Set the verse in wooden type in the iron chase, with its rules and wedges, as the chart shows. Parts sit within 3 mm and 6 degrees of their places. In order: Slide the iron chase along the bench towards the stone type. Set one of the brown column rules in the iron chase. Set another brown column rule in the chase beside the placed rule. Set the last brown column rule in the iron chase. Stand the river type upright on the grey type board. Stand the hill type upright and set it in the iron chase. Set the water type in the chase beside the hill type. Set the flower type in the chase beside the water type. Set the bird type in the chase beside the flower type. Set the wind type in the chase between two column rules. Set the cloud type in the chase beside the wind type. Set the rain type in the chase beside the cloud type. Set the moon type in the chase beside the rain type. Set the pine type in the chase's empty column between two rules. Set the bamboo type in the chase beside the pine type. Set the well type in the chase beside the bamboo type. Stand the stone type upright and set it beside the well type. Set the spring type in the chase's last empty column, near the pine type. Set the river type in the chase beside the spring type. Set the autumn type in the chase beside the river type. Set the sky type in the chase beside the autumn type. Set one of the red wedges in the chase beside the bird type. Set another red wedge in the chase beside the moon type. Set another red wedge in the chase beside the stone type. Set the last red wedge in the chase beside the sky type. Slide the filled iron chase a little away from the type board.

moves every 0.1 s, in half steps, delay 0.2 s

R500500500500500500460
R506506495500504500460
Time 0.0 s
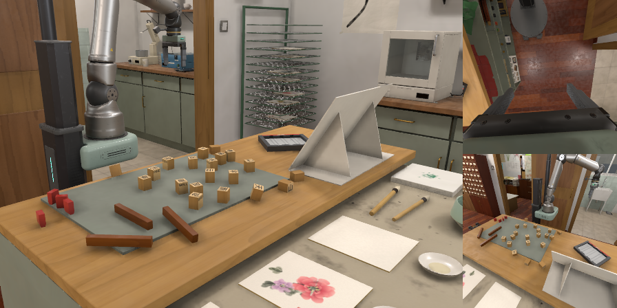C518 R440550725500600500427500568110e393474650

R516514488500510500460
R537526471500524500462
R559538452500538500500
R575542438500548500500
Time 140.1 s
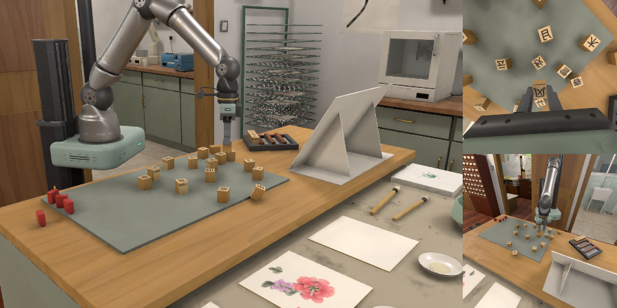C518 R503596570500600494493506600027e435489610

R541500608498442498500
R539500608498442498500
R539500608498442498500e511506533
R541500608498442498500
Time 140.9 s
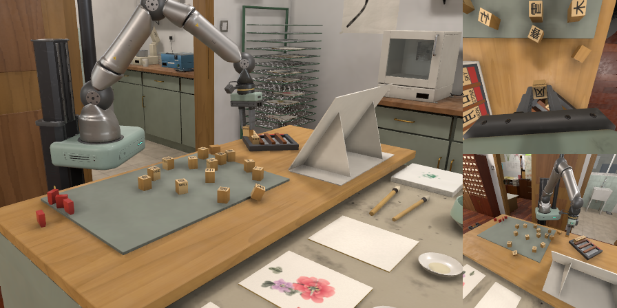C518 R521596619508599494417510555027e439490624

R539500606500442496500
R535500601500446496500
R529500585500456496500
R523504562500468498500
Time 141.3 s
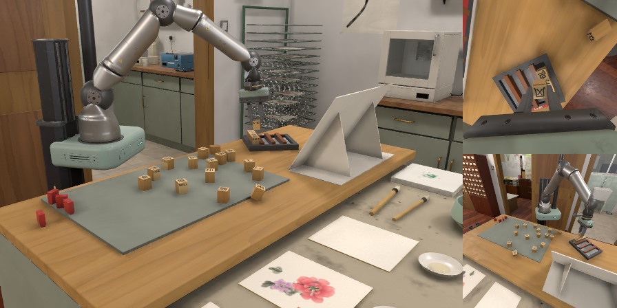C518 R530596643512599498402512513027e445495629

R513520535500482498500
R505538514502492498500
R500536502502498500500
R500528498
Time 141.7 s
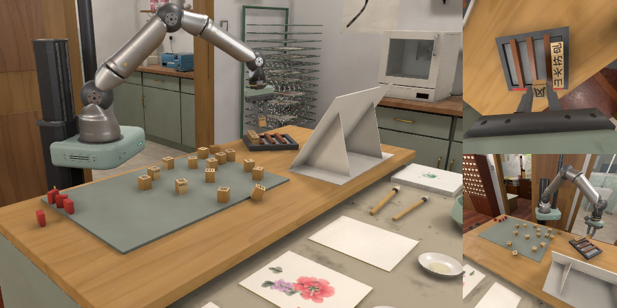C518 R536598657514599501402514487027e450500632

R500516500
R500506500
hold
hold
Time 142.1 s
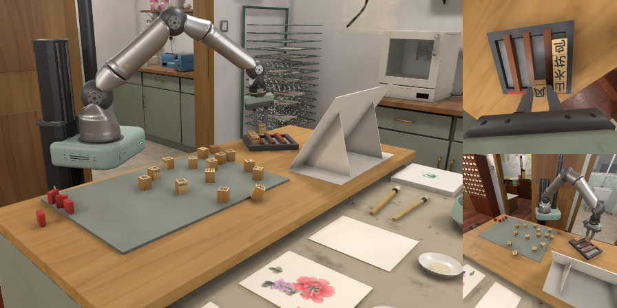C518 R536605658514599502402514486027e452503632

hold
R500500498
R500502496498500500500
R500504498
R500508502
R498510500500500502500
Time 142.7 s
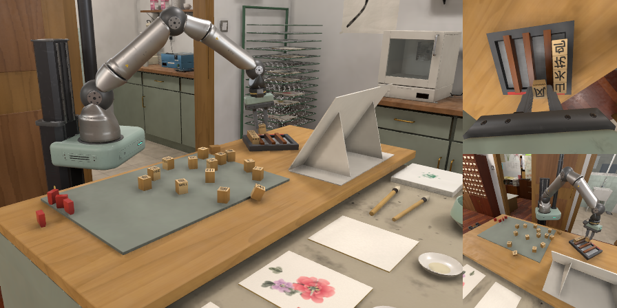C518 R536605657514599501402514486027e452503632

R496506500499500506500
R498504502499500510500
R502504502499500516500
R504506502496500518500
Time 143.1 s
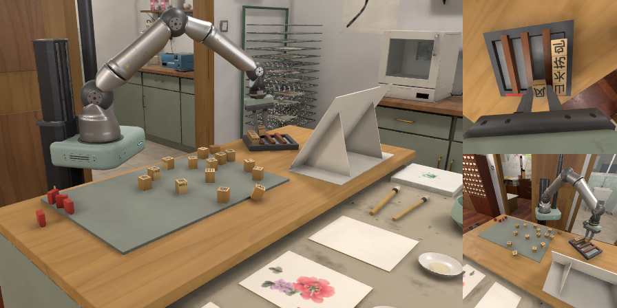C518 R535606658512599501402512486027e453504633

R502508502497500514500
R500510504
R500510502
R500510502
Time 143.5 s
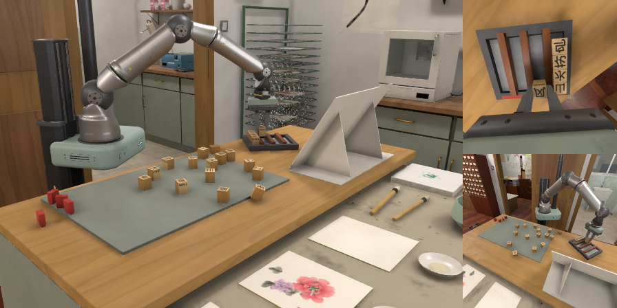C518 R536608658500600499401500486027e458510633

R502512502
R502512502
R500510500
hold
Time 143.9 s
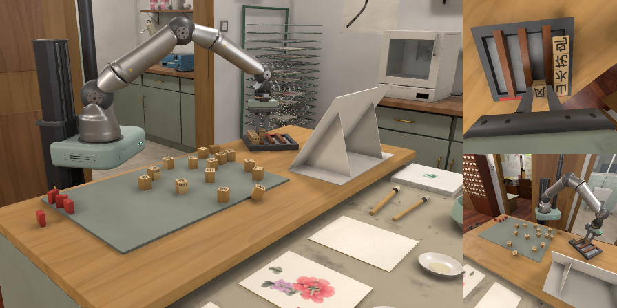C518 R536610659500600499401500486027e459511634

R500500500
hold
hold
R500500500500500500510
R500500500500500500508
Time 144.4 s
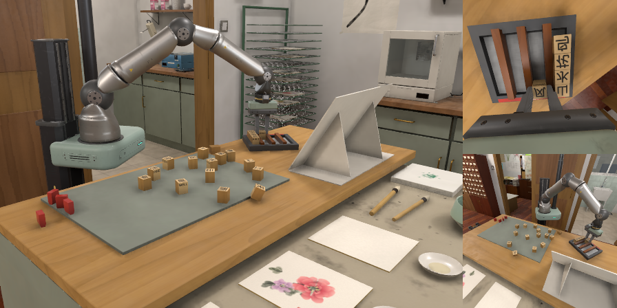C518 R536611659500600499401500486027e459512634

hold
hold
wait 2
R500480500
R498462498500502500500
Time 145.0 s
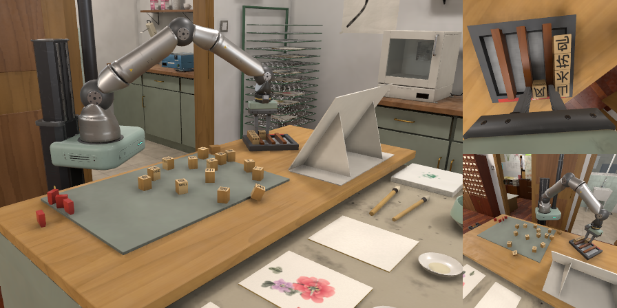C518 R536611659500600499401500486035e459512634

R493458483500508500500
R485466463500516500500
R474480431500528500500
R464494407500538500500e467460469
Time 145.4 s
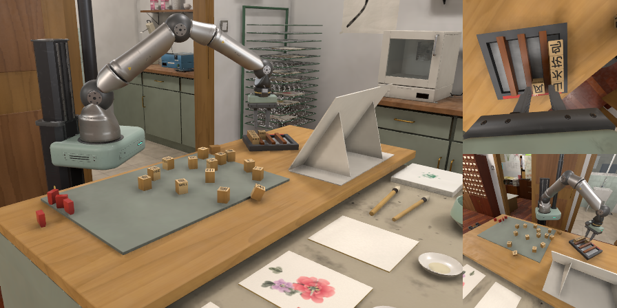C518 R535604656500600499400500491035e457508633

R461500392502544500500e465460467
R457498388500546500500
R456498384500546500500
R456500386500546500500
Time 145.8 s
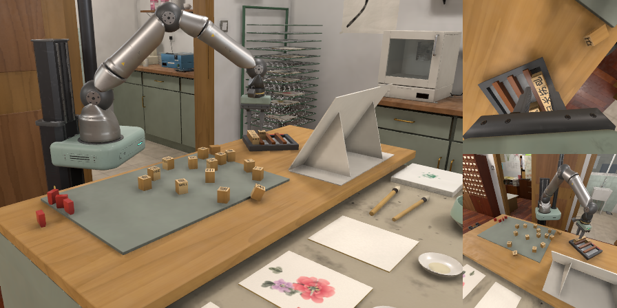C518 R527602635500600500402500520035e450499626

R456500386500548502500
R456500386500548502500
R456500386500546500500
R458500386500546500500
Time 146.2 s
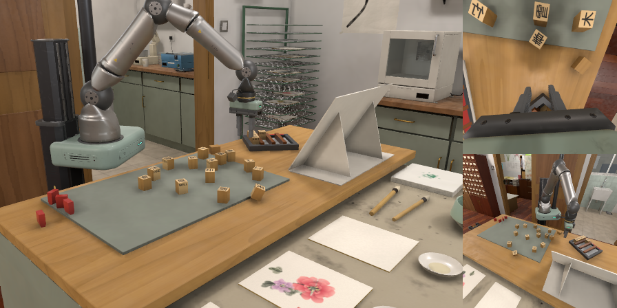C518 R516602610500600500416500555035e443493618

R458500386500548500500
R456500386500548500500
R455500388500546500500
R456502386500546502500
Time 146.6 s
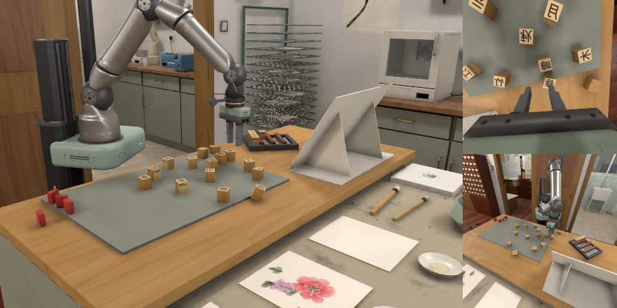C518 R506602584500600500442500581035e438490610

R456502384500548502500
R457500388498546500500
R462498400498540500500e500510472
R469500417500534500500e504512476
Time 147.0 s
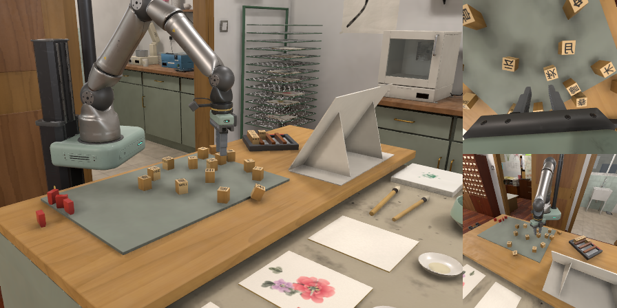C518 R496603559500600500475500597035e436490601

R479508446500522500500
R490512473500512500500
R497510490
R498506496
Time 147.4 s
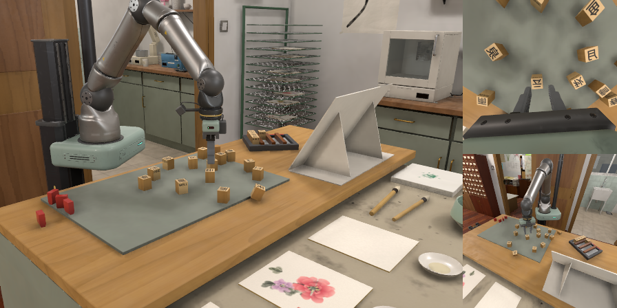C518 R489603543500600500497500600035e436493595

hold
hold
hold
R498516498500500500507
R498532498
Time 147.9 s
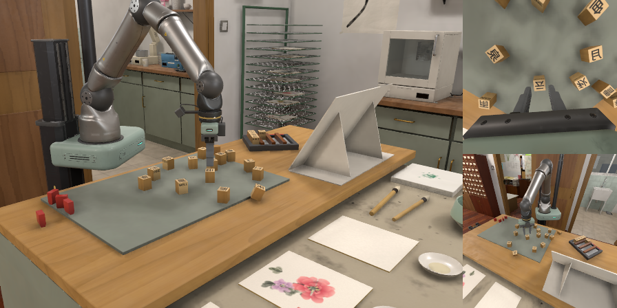C518 R489604542500600500498500600035e437493594

R498536498
R500532500
R500520500
hold
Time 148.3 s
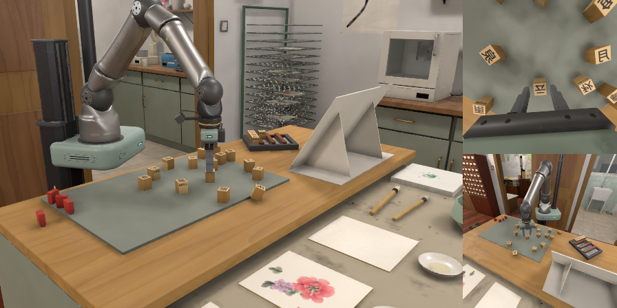C518 R489611542500600500498500600042e439496592

hold
hold
R500500500500500500460
R500500500500500500460
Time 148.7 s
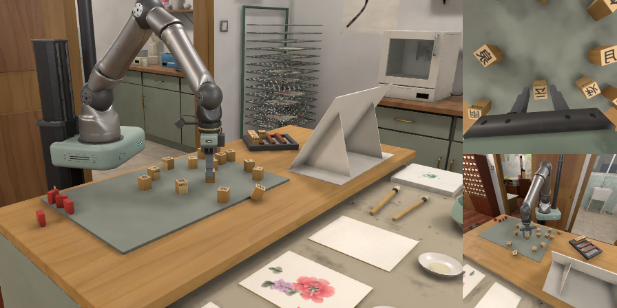C518 R489612542500600500498500600042e439497592

R500500500500500500472
hold
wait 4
R500482500
R500460502
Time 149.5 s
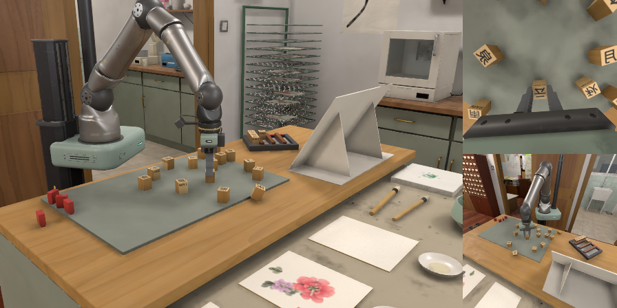C518 R489612542500600500498500600027e439497592

R502438502
R503430506500498500500
R508444523498490500500
R518468544498480500500
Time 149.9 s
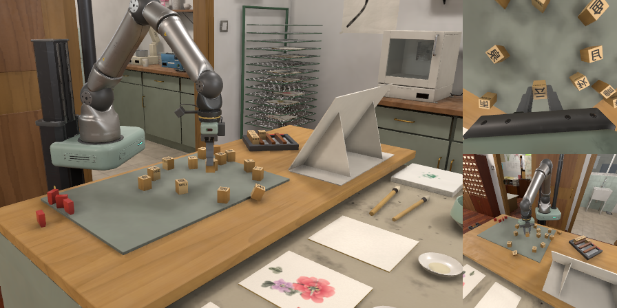C518 R489602542500600500498500600027e436493594

R532488573498468500500
R538498594496458500500
R543500604496454500500
R545500606496452500500
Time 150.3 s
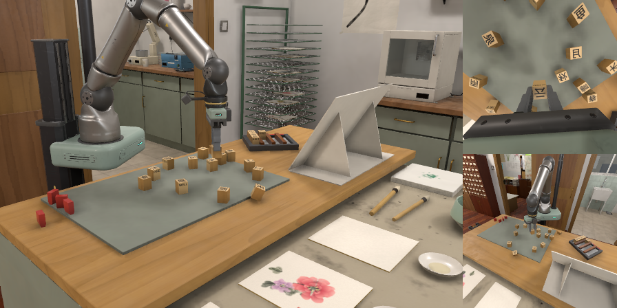C518 R494596555501600498478502598027e433489600

R547500606496452498500
R545500606498452498500
R545500606498452498500
R547500608498452498500
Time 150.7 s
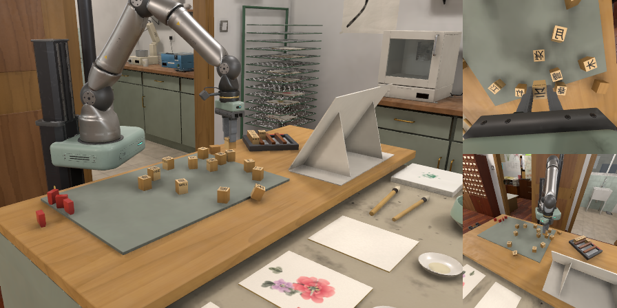C518 R505596578503600496444505583027e433487608

R547500608498452496500e515506537
R547500606498452496500e517508536
R545500608498452496500
R547500608498452496500
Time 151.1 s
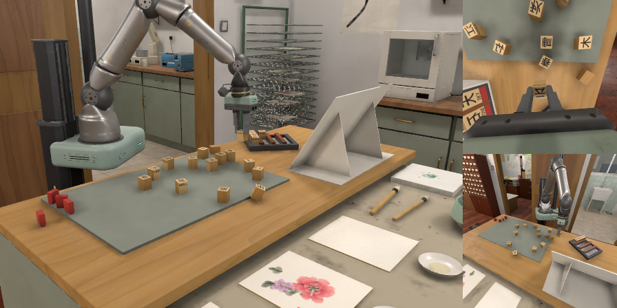C518 R515596602506600496418508557027e436488616

R547500608498454496500
R547500608498454496500
R545500606500452496500
R543500602500454496500
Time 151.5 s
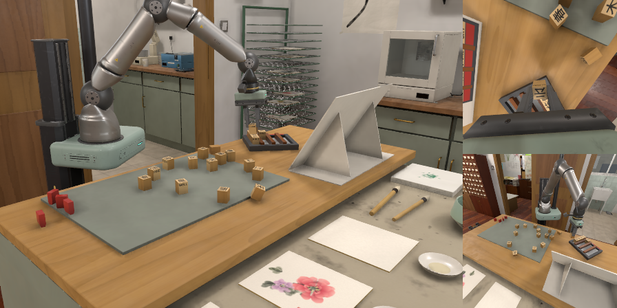C518 R526596626510599497403511523027e441492622

R535500585500464496500
R525504564500474496500
R515520535502484498500
R507536513502494498500
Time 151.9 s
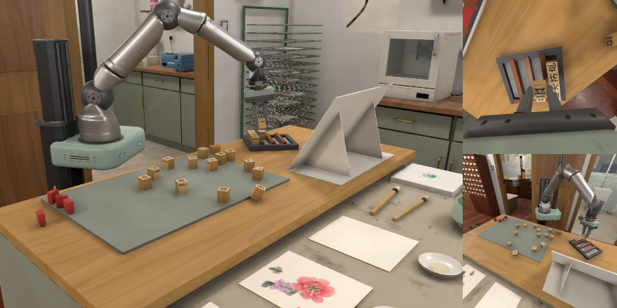C518 R535596647513599500401513492027e448498627

R502538502
R500528500500500500500
R500516500
R500506500
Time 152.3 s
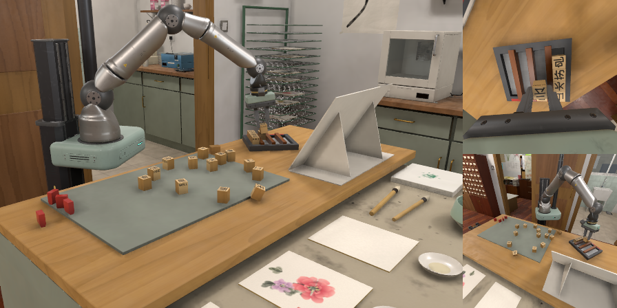C518 R537604650514599502402514487027e452502629

hold
hold
R500500500
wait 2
R500504500
R500508500
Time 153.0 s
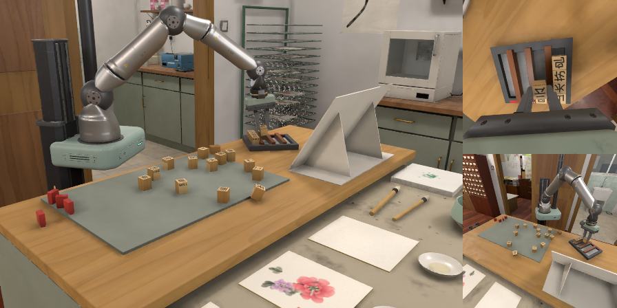C518 R537604650514599502402514487027e452502629

R500510500
R498508502498498504500
R498504502497498508500
R500504502499500512500
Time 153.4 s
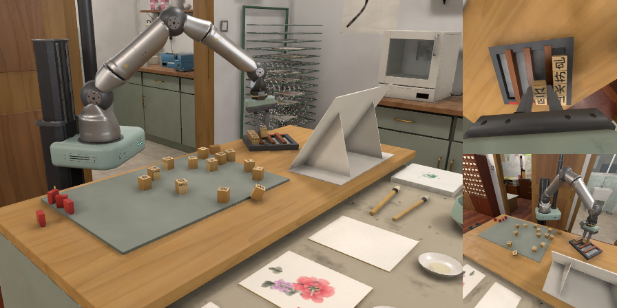C518 R537606650513599502402513487027e453503629

R502504502498502518500
R504506502496500518500
R502510502
R500510502500500502500
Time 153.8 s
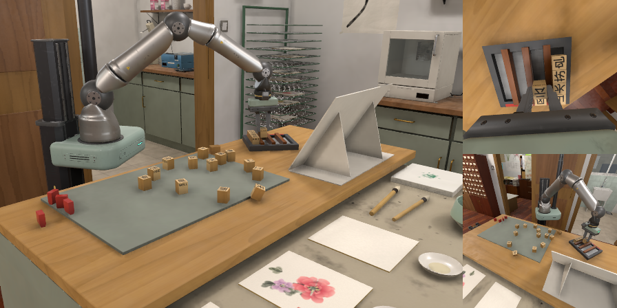C518 R537607651502600500401502486027e456507629

R500510502
R502512502
R500512502
R500510502
